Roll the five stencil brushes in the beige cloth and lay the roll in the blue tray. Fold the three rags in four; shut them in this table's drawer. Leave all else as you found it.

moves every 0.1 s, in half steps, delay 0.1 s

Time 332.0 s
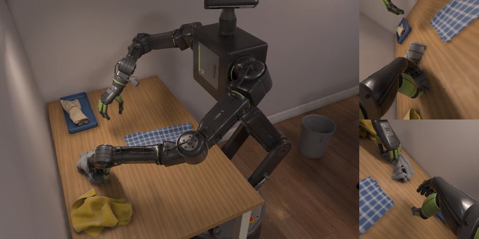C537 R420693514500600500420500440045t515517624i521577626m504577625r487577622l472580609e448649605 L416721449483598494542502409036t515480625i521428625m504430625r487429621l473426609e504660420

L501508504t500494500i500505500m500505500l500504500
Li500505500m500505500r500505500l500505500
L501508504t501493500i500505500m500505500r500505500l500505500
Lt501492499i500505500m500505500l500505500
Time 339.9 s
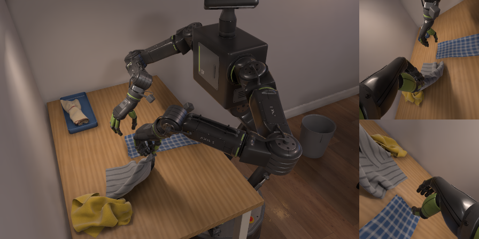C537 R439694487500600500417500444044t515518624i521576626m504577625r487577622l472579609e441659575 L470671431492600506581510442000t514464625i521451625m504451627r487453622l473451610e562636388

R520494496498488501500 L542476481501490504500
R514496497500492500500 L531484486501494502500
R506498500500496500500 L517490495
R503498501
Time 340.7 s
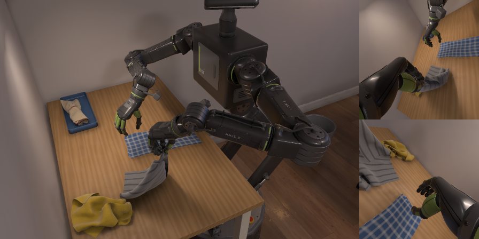C537 R444693485500600500423500436044t515518624i521576626m504577625r487577622l472579609e441659575 L480666426489599507585513449000t514464625i521451625m504451627r487453622l473451610e576631389

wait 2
R502498499500498500500 L510506498
R503500492500496500500 L519516493497500499500
R508502486500494500500 L525526488497500497500
R509502484500494500500 L529532486498500494500
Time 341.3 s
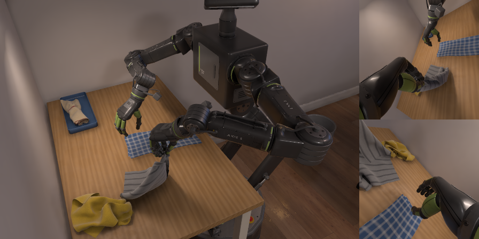C537 R444694484500600500424500435044t515518624i521576626m504577625r487577622l472579609e441659573 L482668425489599506585512449000t514464625i521451625m504451627r487453622l473451610e580630390

R509502484500494500500 L531536486498500494500
R510502481500492500500 L530536484497500497500
R511502479500490500500 L530536484497500497500
R511504479499490498500 L531538486498500494500
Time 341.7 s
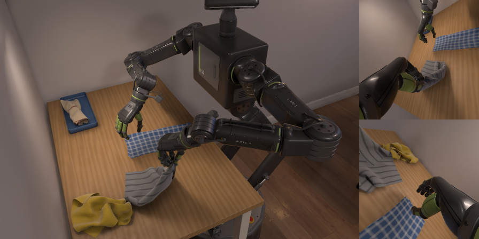C537 R446694480500600500427500431044t515518624i521576626m504577625r487577622l472579609e441660570 L488675422492600505585509449000t514464625i521451625m504451627r487453622l473451610e585628392

R511504479498492501500 L529538486498500494500
R510504477498492501500 L526538485497500497500
R510502477500490500500e498496479 L529542486497500497500
R509502479500490500500e499496481 L529544486497500497500
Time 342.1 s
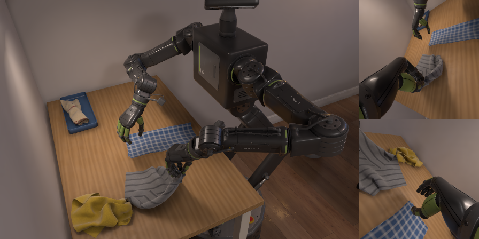C537 R448696474500600500433500426044t515518624i521576626m504577625r487577622l472579609e441660565 L495685417495600502586505448000t514464625i521451625m504451627r487453622l473451610e590626394

R509502479500492500500e499498481 L528544485499500496500
R510504481500494500500 L526542485499500496500
R509502484498494501500 L525538488497500497500
R508500486498494501500 L522532489497500497500
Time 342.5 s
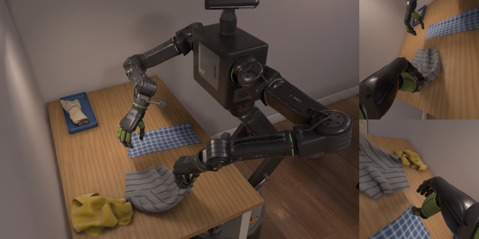C537 R450697469500600500437500422044t515518624i521576626m504577625r487577622l472579609e441660561 L501695414498600501586502448000t514464625i521451625m504451627r487453622l473451610e593624395

R505500492500496500500 L517524493
R504500494500496500500 L511518496
L508510499
hold
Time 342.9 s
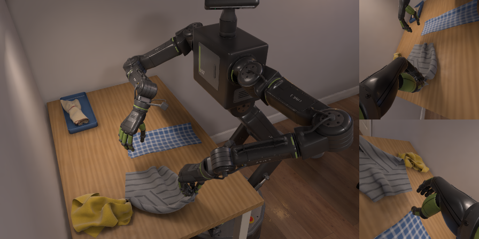C537 R451697467500600500440500420044t515518624i521576626m504577625r487577622l472579609e442660560 L504701412499600500586501448000t514464625i521451625m504451627r487453622l473451610e593624395

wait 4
L499496503
hold
hold
hold
R506500487 L503500501499498498500
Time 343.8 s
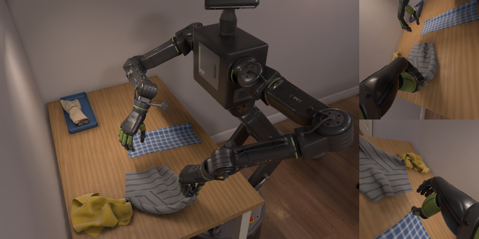C537 R451697467500600500440500420044t515518624i521576626m504577625r487577622l472579609e442660560 L504701412499600500586501448000t514464625i521451625m504451627r487453622l473451610e593624395

R509500469 L504502499
R512504454 L505506496499498498500
R514506447 L506508493499496498500
R518508441 L506508493497496499500
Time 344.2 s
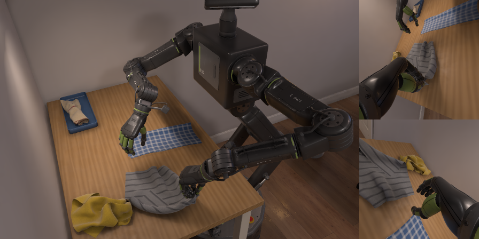C537 R453698460500600500440500420044t515518624i521576626m504577625r487577622l472579609e443661551 L505702411501600500586499450000t514464625i521451625m504451627r487453622l473451610e593624395

R519510439 L508508493497496497500
R519512439e521498438 L508508493499496496500
R517514440e523496437 L508508493499496496500
R517514440e525500443 L508510493497494497500
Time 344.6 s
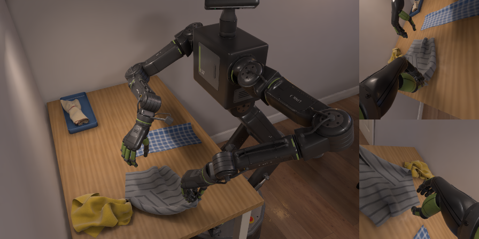C537 R456701448500600501440501420044t515518624i521576626m504577625r487577622l472579609e447662541 L506704409503600499588497452000t514464625i521451625m504451627r487453622l473451610e593624395

R519516443e528502446 L508510493
R519522445e524486446 L506508493499496498500
R517528444e526484445 L506508493499496496500
R515532445e533496448 L506508493499496496500
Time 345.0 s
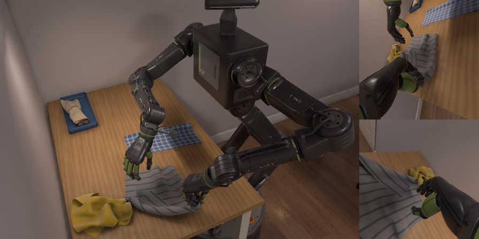C537 R460705435500600501440501420044t515518624i521576626m504577625r487577622l472579609e452660529 L508707407504600498589495455000t514464625i521451625m504451627r487453622l473451610e593624395

R516534449e539506452 L505506496499496498500
R516530459e537506462 L504502499
R512520472496502501500 L504502499497498499500
R506510487
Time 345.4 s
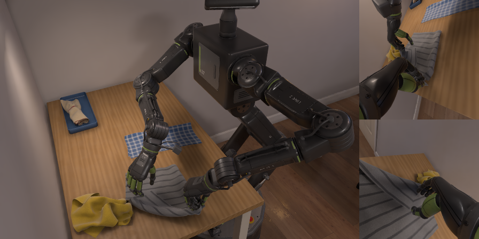C537 R464713422500600500440500420044t515518624i521576626m504577625r487577622l472579609e461661518 L509709405506600497590493458000t514464625i521451625m504451627r487453622l473451610e593624395

R501504497498500501500
R501498502
hold
hold
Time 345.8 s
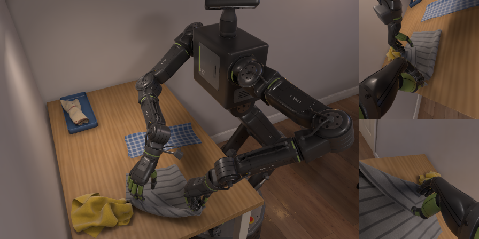C537 R464714421500600499440499420044t515518624i521576626m504577625r487577622l472579609e461661517 L509709405507600496590492458000t514464625i521451625m504451627r487453622l473451610e593624395

hold
R499502503500502500500
R497506503500504500500
R497510503500508500500
R497512503500508500500
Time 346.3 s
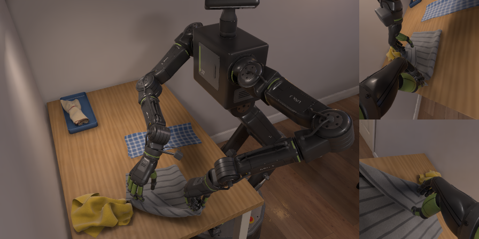C537 R463715421500600499438499422044t515518624i521576626m504577625r487577622l472579609e462661517 L509709405507600497590492458000t514464625i521451625m504451627r487453622l473451610e593624395

R496512506500508500500
R496512506500508500500
R497510503500508500500
R499508503500506500500
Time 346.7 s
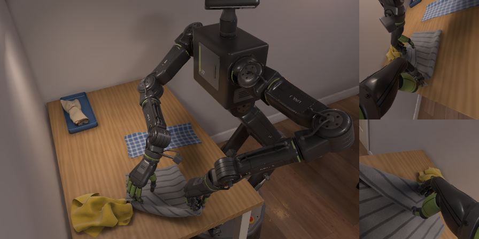C537 R462718421500600500433500426044t515518624i521576626m504577625r487577622l472579609e463663517 L509709405507600496590492458000t514464625i521451625m504451627r487453622l473451610e593624395

hold
hold
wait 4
R500496504
hold
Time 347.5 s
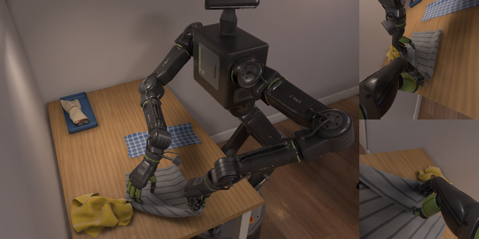C537 R462719421500600500432500427044t515518624i521576626m504577625r487577622l472579609e464663516 L509709405507600497590492458000t514464625i521451625m504451627r487453622l473451610e593624395

hold
hold
R501500502
R501504502
R503508501
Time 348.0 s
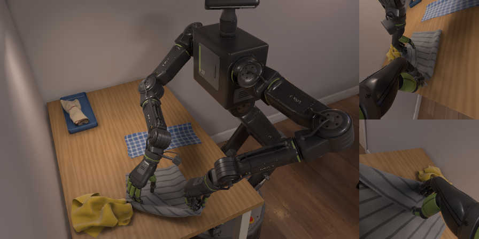C537 R462719422500600500432500427044t515518624i521576626m504577625r487577622l472579609e464663516 L509709405507600497590492458000t514464625i521451625m504451627r487453622l473451610e593624395

R501508502
R501508504
hold
R501506504t501500501
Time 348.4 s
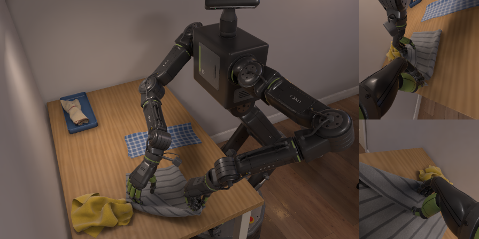C537 R462720421500600499432499427044t514517624i521576625m504576625r487577622l472579609e464664516 L509709405507600496590492458000t514464625i521451625m504451627r487453622l473451610e593624395

hold
R501504504m501500500
Rt502500500
Rt502499500i501500500
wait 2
Rt501505500i500495500m500495500r500495500l500494500
hold
